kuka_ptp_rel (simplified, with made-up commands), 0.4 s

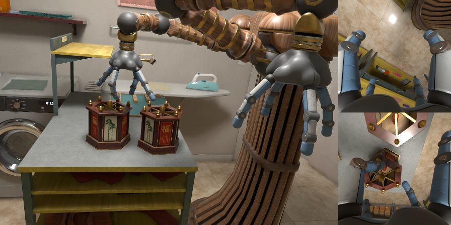R joints 3 101 -93 83 101 -88 20, 644 178 247, 0 0 -100, 51 86 0, 76, tips 0 -49 179, 141 0 162, 0 47 179, -142 0 161. L joints 10 110 76 127 -114 -89 -49, 202 657 340, 0 0 -100, 0 -100 0, 195, tips 0 110 179, 110 0 179, 0 -110 179, -110 0 179. Torso joints 333. Base. Camera 511 1218 544, -6 -94 -33, -99 2 10

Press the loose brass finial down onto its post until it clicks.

R: PTP_REL {A1 10.34, A2 3.64, A3 3.91, A4 14.85, A5 3.43, A6 -0.43, A7 4.94}
R: GRIP(109.9)
R: SET_thumb({thumb_x 0.0, thumb_y -9.4, thumb_z -0.5})
R: SET_index({index_x 2.6, index_y 0.0, index_z -3.1})
R: SET_middle({middle_x 0.0, middle_y 10.0, middle_z -0.8})
L: PTP_REL {A1 0.10, A2 0.03, A3 0.01, A4 -0.27, A5 -0.08, A6 -0.11, A7 0.15}
SET_torso({t1 -1.6})
